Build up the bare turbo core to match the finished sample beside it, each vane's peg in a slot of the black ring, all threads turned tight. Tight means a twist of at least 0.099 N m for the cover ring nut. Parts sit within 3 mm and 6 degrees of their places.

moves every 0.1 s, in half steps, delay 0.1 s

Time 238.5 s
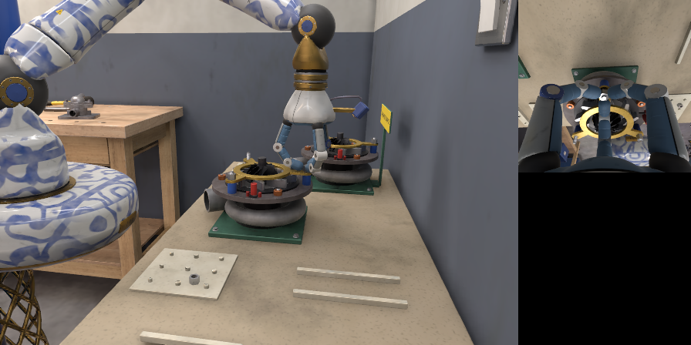C516 R522551429500600500452500412015t500484632i513507632m487507634e450457452

R500498500500384500500m499501499e499484472
R500498500502384501500t500500499
R500500500502384501500t500501500m498501499
R500500500503384499500i501501500
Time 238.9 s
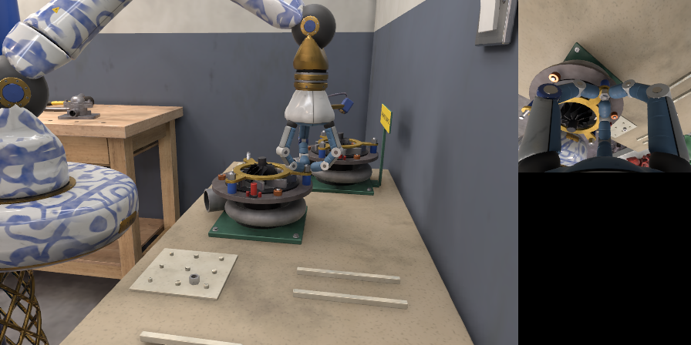C516 R522551429499600500533500406017t500484632i514508632m486508632e450454446

R500500500501382498500t500500501
R500498500501382498500
R500498500500384500500e503492475
R500498500500384500500
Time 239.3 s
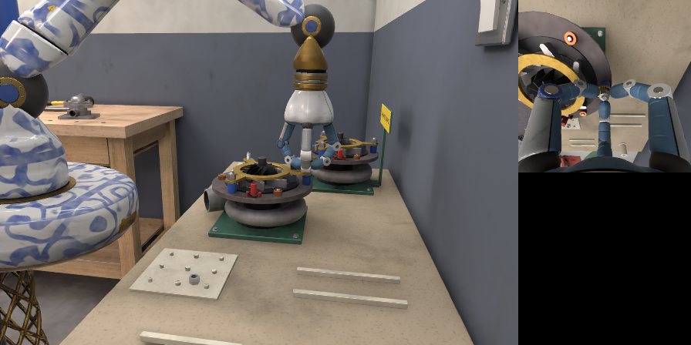C516 R523550429500600500592500462018t500483633i515508632m485509632e450451439

R500500500500382500500
R500500500502382501500
R500500500502384501500
R500500500500384500500
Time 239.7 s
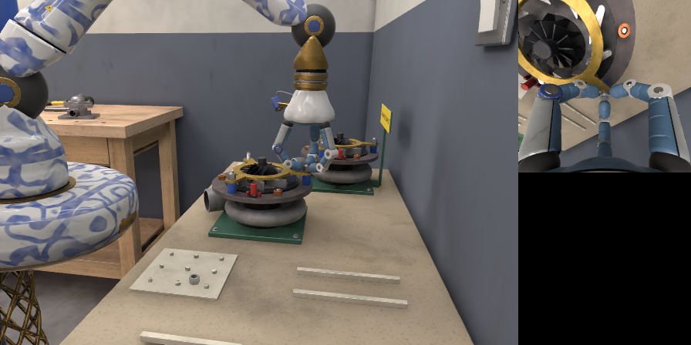C516 R523550430500600500594500534018t500483633i515508632m485509632e451449433

R500500500500382500500
R500498500500384500500e502496477
R500498500502382501500
R498500499502384501500
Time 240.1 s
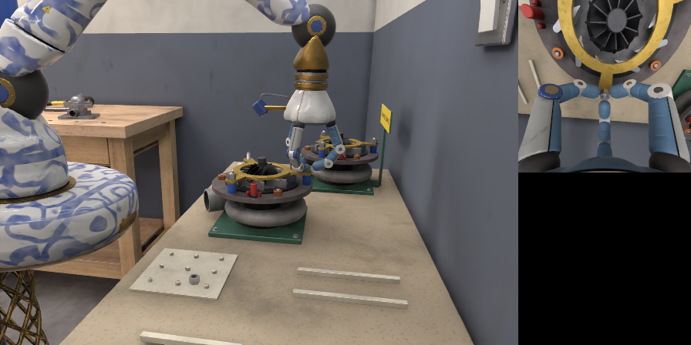C516 R523550430500600500537500593018t500483633i515508632m485509632e451449428

R501500498500384500500
R500500500501382498500
R500498500501382498500
R500498500502384501500e501500479
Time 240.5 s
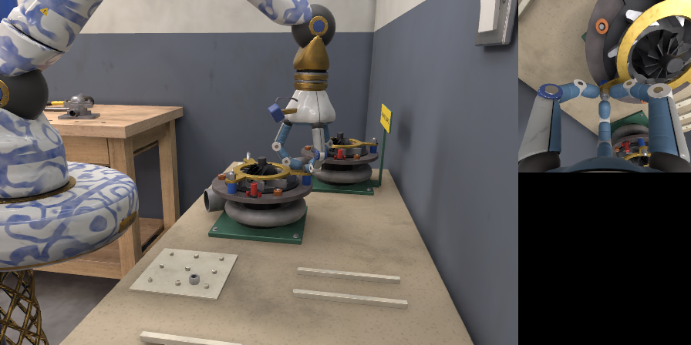C516 R523550429500600500447500585018t500483633i515508632m485509632e452448421

R500500500500384500500
R500502500500392500500
R498500499500430500500
R500498500500472500500
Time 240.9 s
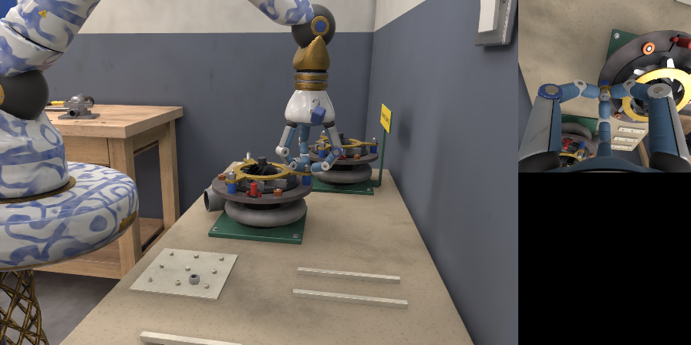C516 R523551429500600500408500539018t500483633i515508632m485509632e452449417

hold
hold
R498500499t500503500i498499500m502499500
R497500501500504500500t500505500i496498500m504498500
R499500502500518500500t500505500
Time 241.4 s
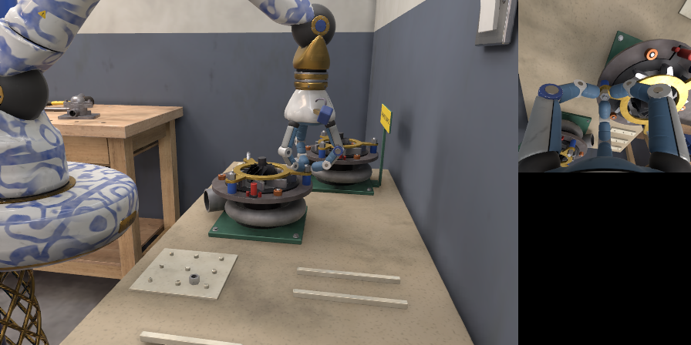C516 R523550430500600500407500537016t500485633i514508632m486508632e452449417

R500500500500536500500t500502500i496498500m504498500
R500500500500570500500t500499499i500500501m504498500
R498500499500602500500t500501499i499500500m500499500
R500500500500618500500t500504497i496498497m503498497
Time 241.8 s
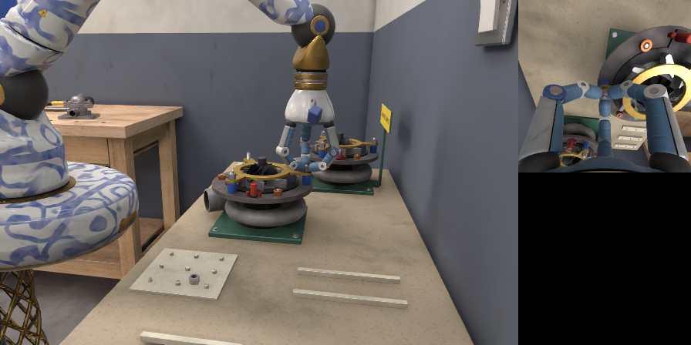C516 R522550430500600500435500576011t500486633i512507633m489507633e452448420

R500500500500620500500t500506497i493496495m505497496
R500500500500620500500t500506496i493496494m506496495
R500498500500622500500i493496495e496502535
R500500500499622502500t500505497
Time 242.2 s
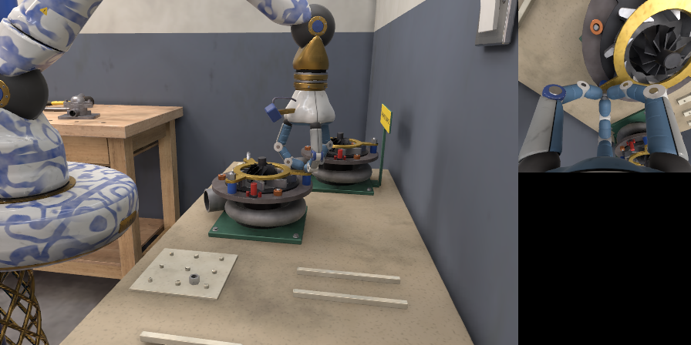C516 R523551430500600500515500599009t500488632i511506632m490506632e451448426

R500498500499622502500
R500498500498620499500i494496496
R500498500498620499500
R500500500500620500500
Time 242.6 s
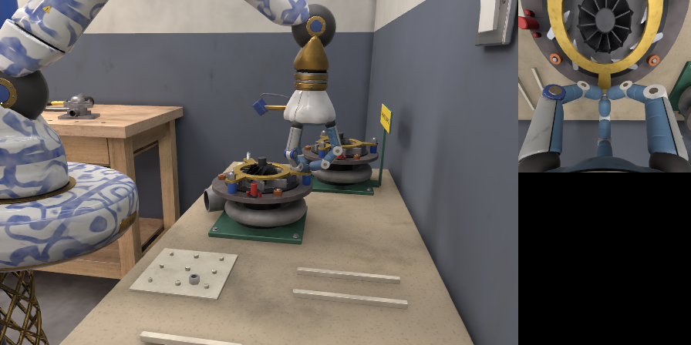C516 R523551430500600500579500561009t500488632i511506632m489506632e451449432

R500500500500620500500
R500500500499620502500e498508535
R500500500499622502500
R500498500500622500500
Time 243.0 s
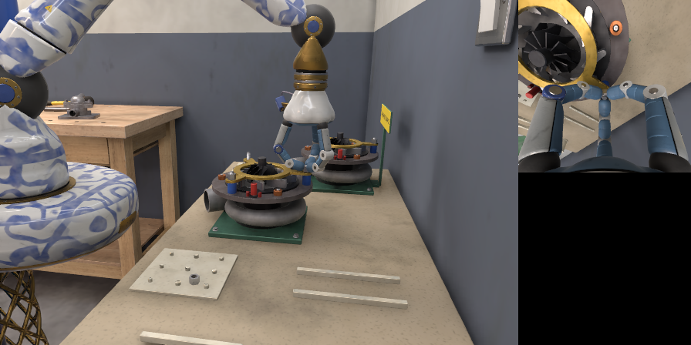C516 R522551430500600500598500479009t500488632i511506632m489506632e451451439

R500498500500622500500
R500500500500620500500
R500500500497620501500
R500500500497622501500e498518540
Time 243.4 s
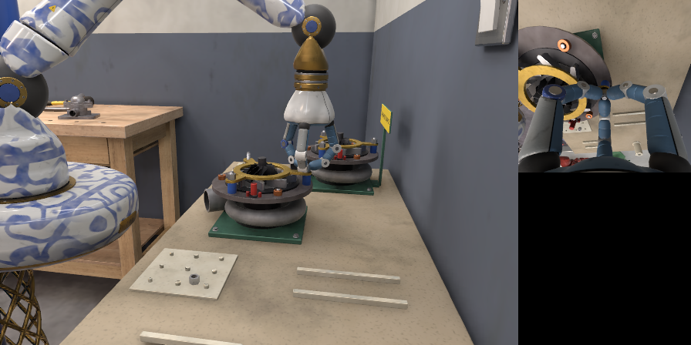C516 R522551430500600501547500412009t500488632i511506632m489506632e450453444

R500500500500622500500
R500500500500620500500
R500500500499620502500
R500500500497620501500
